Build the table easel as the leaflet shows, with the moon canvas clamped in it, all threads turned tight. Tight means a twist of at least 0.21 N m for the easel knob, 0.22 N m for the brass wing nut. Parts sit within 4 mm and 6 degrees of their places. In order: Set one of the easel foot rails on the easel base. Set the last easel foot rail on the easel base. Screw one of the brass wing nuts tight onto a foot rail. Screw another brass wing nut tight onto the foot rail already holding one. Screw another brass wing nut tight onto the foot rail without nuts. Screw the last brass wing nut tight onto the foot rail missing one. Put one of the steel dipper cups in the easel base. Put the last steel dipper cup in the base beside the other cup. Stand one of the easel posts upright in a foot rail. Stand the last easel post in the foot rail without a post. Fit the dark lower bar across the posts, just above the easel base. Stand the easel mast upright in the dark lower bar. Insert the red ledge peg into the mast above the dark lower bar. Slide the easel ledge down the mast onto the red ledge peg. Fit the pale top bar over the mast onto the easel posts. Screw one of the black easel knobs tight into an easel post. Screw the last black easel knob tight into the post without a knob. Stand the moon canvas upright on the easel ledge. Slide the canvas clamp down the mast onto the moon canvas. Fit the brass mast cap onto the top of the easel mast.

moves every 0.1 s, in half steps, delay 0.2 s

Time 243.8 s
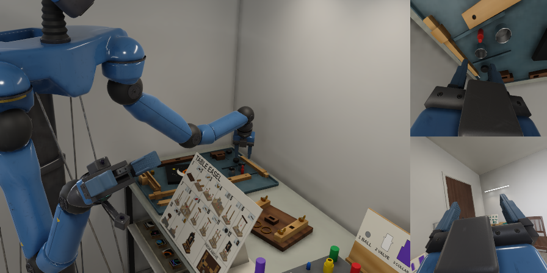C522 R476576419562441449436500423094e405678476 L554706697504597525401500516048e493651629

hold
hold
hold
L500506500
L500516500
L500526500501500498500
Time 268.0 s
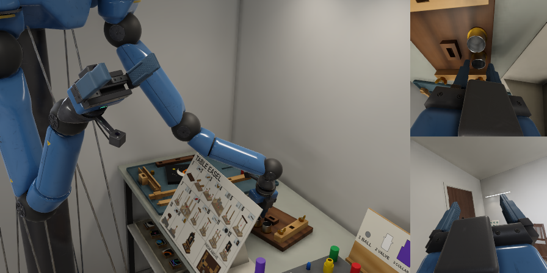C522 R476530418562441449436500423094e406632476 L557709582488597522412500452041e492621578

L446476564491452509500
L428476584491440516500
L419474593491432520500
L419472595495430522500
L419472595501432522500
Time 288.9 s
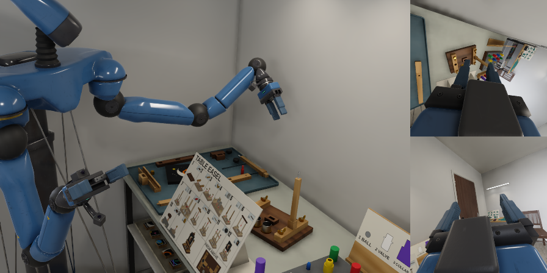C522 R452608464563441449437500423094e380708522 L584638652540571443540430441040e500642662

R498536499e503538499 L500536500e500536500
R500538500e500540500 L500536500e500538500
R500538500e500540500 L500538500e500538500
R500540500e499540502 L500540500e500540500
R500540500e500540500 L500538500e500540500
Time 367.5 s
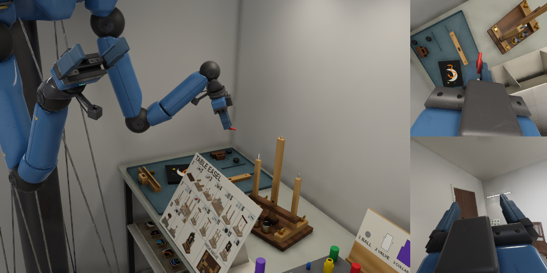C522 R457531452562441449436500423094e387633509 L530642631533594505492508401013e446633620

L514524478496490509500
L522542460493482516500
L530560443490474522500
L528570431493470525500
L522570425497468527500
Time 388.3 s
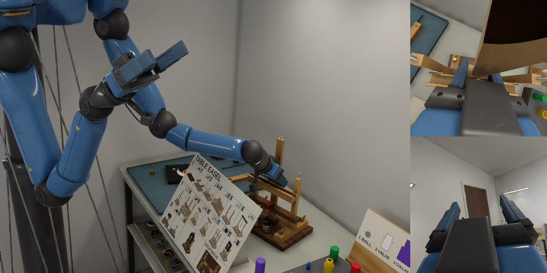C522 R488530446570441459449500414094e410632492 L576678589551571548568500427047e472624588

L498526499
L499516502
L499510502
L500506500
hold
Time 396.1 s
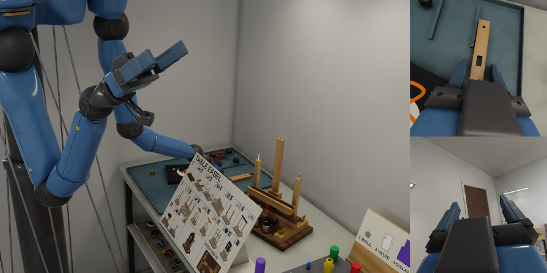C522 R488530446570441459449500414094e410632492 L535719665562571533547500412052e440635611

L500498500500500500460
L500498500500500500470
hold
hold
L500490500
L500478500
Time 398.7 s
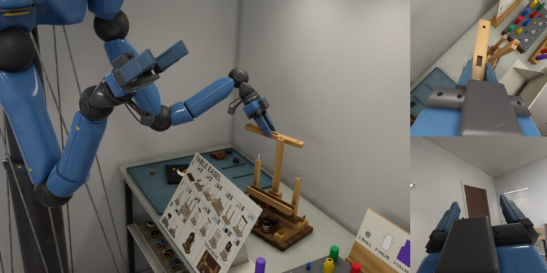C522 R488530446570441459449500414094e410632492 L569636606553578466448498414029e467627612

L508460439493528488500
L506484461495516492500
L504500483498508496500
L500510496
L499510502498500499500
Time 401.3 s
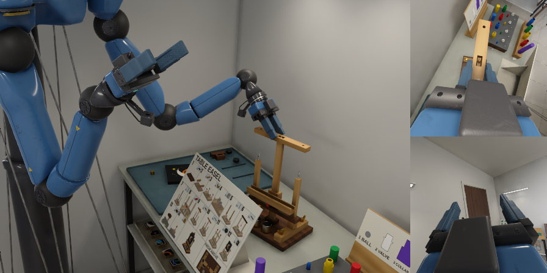C522 R488530446570441459449500414094e410632492 L571632589547571448426500432029e472625610

hold
hold
L500506500
L500514500
L498524499
L498534499
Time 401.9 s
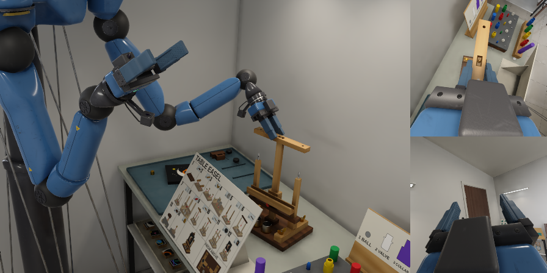C522 R488530446570441459449500414094e410632492 L571632589547571448426500432029e472625610

L500542500
L500544500
L499544502
L497544501
L500536500
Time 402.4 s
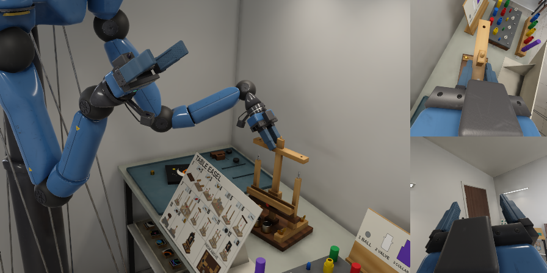C522 R488530446570441459449500414094e410632492 L571644588547571448426500432029e468627609

L500528500
L498524499
L498518499
L499512502
L499508502
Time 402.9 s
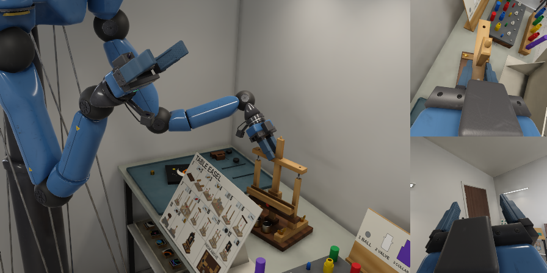C522 R488530446570441459449500414094e410632492 L571653588548571448426500432029e466628609

L500504500
hold
hold
L500506500
L500514500
L497516501
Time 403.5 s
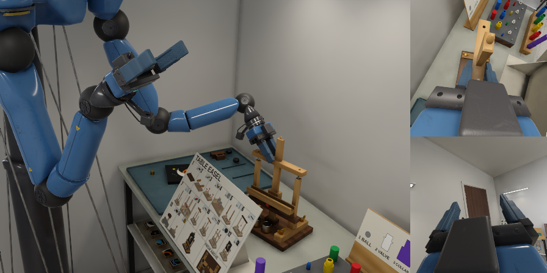C522 R488530446570441459449500414094e410632492 L571654588547571448426500432029e465628609

L497516501
L500514500
L500510500
hold
L498504499500500500500
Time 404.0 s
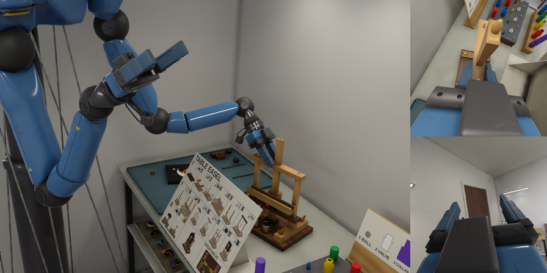C522 R488530446570441459449500414094e410632492 L571658589548571448426500432029e464629609

hold
L500504500
L500500500500500500500
L500500500
hold
hold
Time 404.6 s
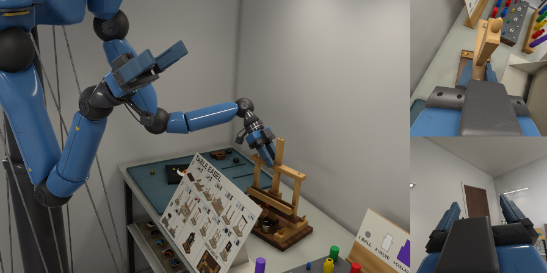C522 R488530446570441459449500414094e410632492 L571659589548571448426501432029e464629609

L500500500500500500516
hold
hold
hold
hold
L496494502
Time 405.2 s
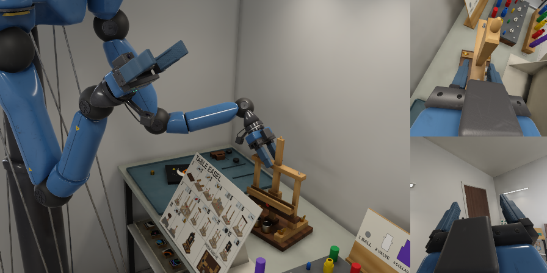C522 R488530446570441459449500414094e410632492 L571659589548571448426501432044e464629609

L493486507
L487474516
L484466528501500503500
L484468551506500506500
L486474574509500508500
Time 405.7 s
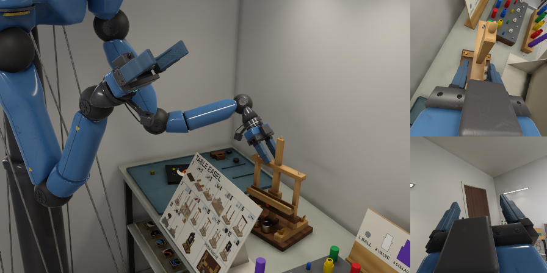C522 R488530446570441459449500414094e410632492 L569655591548571449426501432045e464629609

L485476597511500512500
L483476615515500517500
L482474624517498518500
L480472627516498515500
L480472627516500515500
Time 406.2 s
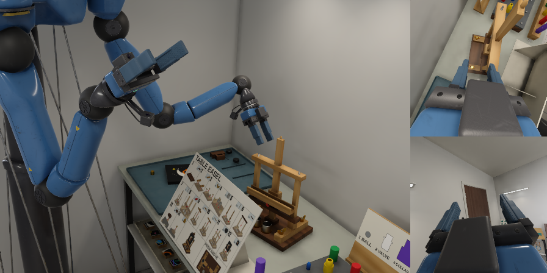C522 R488530446570441459449500414094e410632492 L565648616540581457427500432045e468626616

L478472626518500516500
L480472627518498516500
L481472626519498515500
L481472628521498511500
L481472628522498510500
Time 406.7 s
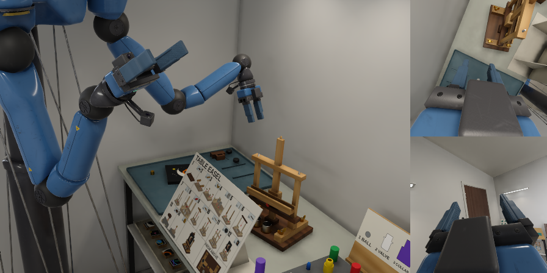C522 R488530446570441459449500414094e410632492 L559641648529591469427500431045e478618630

L480472627521498511500
L480470627519498515500
L479470625517498518500
L479470625515498521500
L481472618513498520500
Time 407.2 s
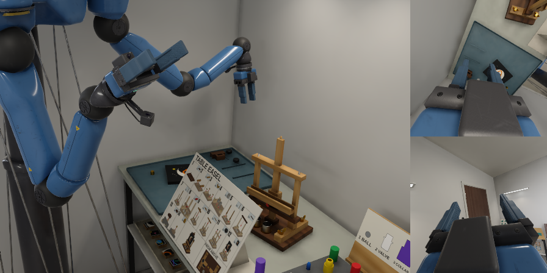C522 R488530446570441459449500414094e410632492 L553632687516598489428504430045e484605646

L481474607511500516500
L487480580510500511500
L492486550508500505500
L496494524505500503500
hold
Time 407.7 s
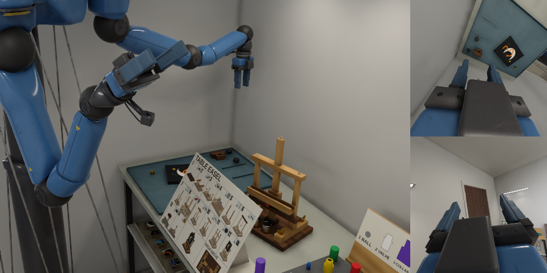C522 R488530447570441459449500414094e410632492 L549626713501600497429499430045e490582661

L503498499
hold
hold
hold
L500502500
R498506499 L500506500
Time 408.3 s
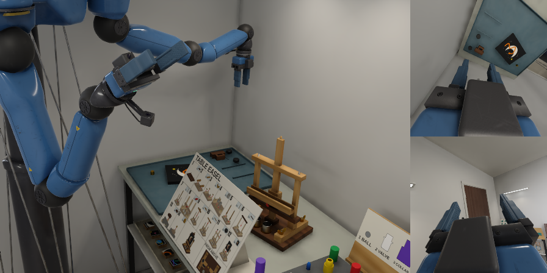C522 R488530446570441459449500414094e410632492 L548625716500600500429500430045e491579662

R500514500e500514500 L498512499e498516499
R500520500e504524498 L498520499e500528500
R500526500e504530498 L500526500e500532500
R500532500e501534498 L502532501e500534500
R500540500e500540500 L500540500e500540500
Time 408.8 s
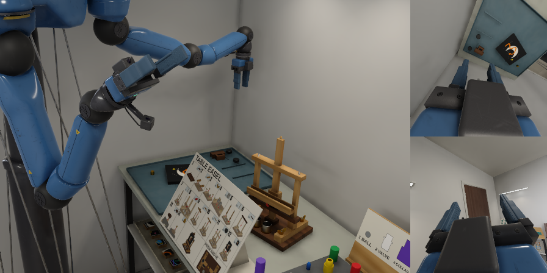C522 R488533446570441459449500414094e410635492 L548628716500600500429500430045e491582662

R500546500e496544502 L500546500e500544500
R498552499e491544506 L500550500e499546497
R498548499e492544505 L500548500e498546499
R500544500e496542502 L500544500e498544499
R500542500e500540500 L500542500e500542500
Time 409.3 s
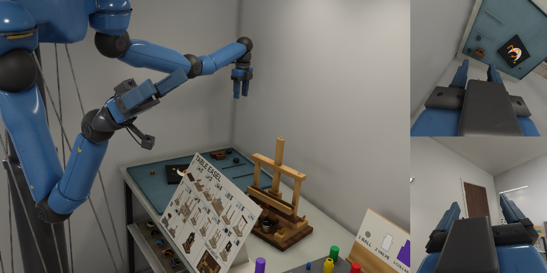C522 R488545446570441459449500414094e409647493 L548640716500600500429500430045e491593662

R500540500e500542500 L500540500e500544500
R500540500e501542498 L500540500e500544500
R500542500e500542500 L500540500e500544500
R500542500e500542500 L498542499e500544500
R498540499e501540498 L500540500e500544500
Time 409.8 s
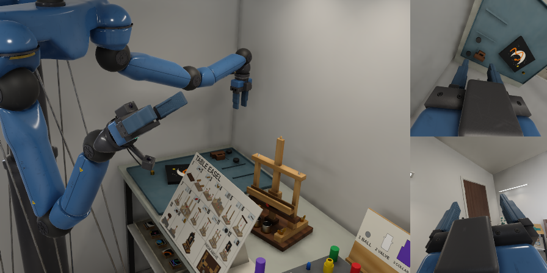C522 R488556447570441459449500414094e409658493 L548651716500600500429500430045e491605662

R498540499e500542500 L500540500e500542500
R500540500e500540500 L500540500e500542500
R500542500e499540502 L500542500e500542500
R500540500e500540500 L500540500e500542500
R500538500e501540498 L500538500e500542500
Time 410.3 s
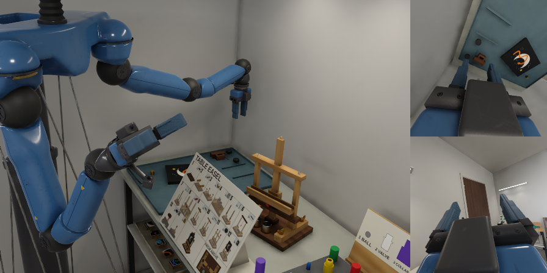C522 R488568446570441459449500414094e409670493 L548663716500600500429500430045e491616662

R500540500e500540500 L500540500e500542500
R498540499e500540500 L500540500e500542500
R498540499e500540500 L500540500e500542500
R500542500e499542502 L500540500e500544500
R500544500e499542502 L498542499e498544499
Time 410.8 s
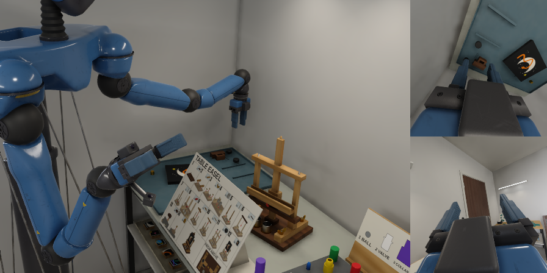C522 R488580446570441459449500414094e409681493 L548675716500600500429500430045e491628662

R500538500e501540498 L498538499e500542500
R500536500e501540498 L500538500e500540500
R500538500e500540500 L500538500e500540500
R498542499e497540501 L500540500e500542500
R498542499e497542501 L500542500e500542500
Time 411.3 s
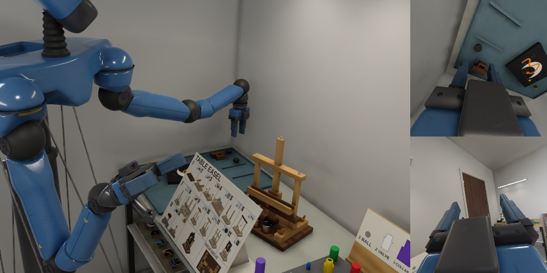C522 R488592446570441459449500414094e409693493 L548687716500600500429500430045e491639662

R500540500e500540500 L500540500e500542500
R500540500e500540500 L499540502e500542500
R500538500e501540498 L499538502e500542500
R500538500e501540498 L500538500e500542500
R499536502e503540499 L500536500e500540500
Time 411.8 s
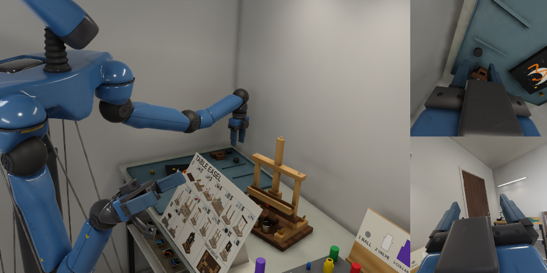C522 R488603446570441459449500414094e409704493 L548698716500600500429500430045e491651662

R500532500e508538495 L500532500e500540500
R498524499e510532495 L500524500e500534500
R498516499e505520496 L500514500e500522500
Re500508500 L500508500
hold
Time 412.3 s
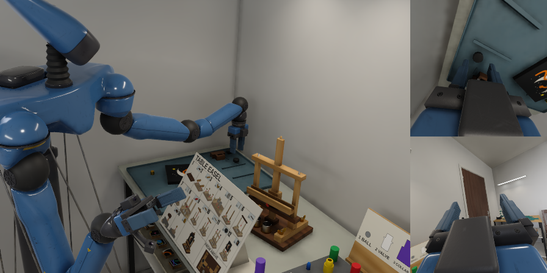C522 R488613446570441459449500414094e410715492 L548707716500600500429500430045e491661662

R499502502
hold
hold
hold
L498506499
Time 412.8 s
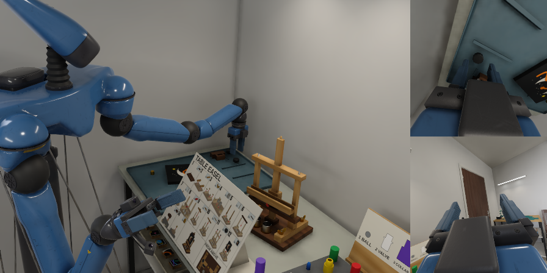C522 R488614447570441459449500414094e410716492 L548708716500600500429500430045e491662662

R498500499 L498514499
L500518500
L500518500
L500512500
hold
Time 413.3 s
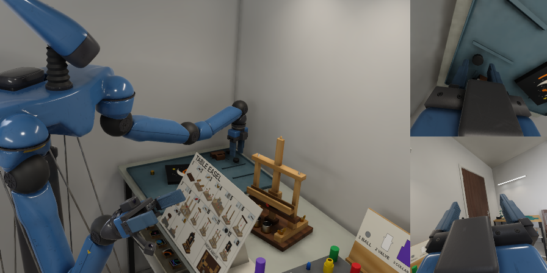C522 R488614446570441459449500414094e410716492 L548711716500600500429500430045e491663662

hold
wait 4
L500506500
L500516500
L500526500
L501534503503502499500
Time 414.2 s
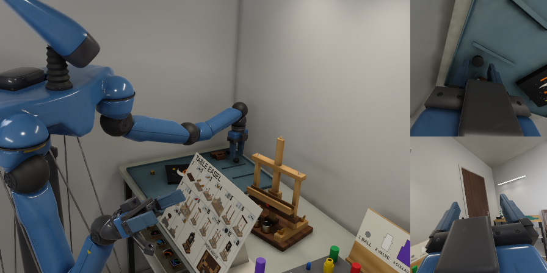C522 R488614446570441459449500414094e410716492 L548713716500600500429500430045e490663662

L501530503
L500520500
hold
L500500500
hold
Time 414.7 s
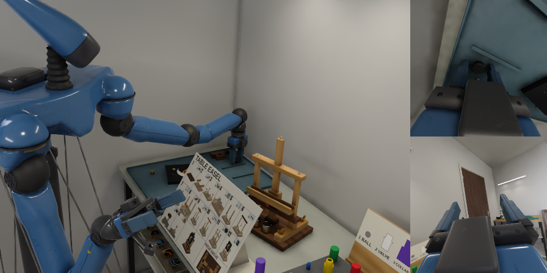C522 R488614447570441459449500414094e410716492 L548721716500600501428500430045e490665661

hold
L500500500500500500460
L500500500500500500460
L500498500500500500460
hold
L500500500500500500461
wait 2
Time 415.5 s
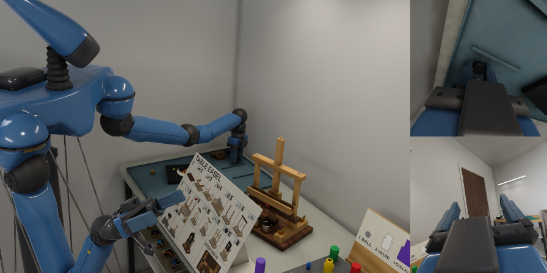C522 R488614446570441459449500414094e410716492 L549720716500600501428501430029e490665661

hold
L500496500
L500488500
L500478500
L500466500
L498466499
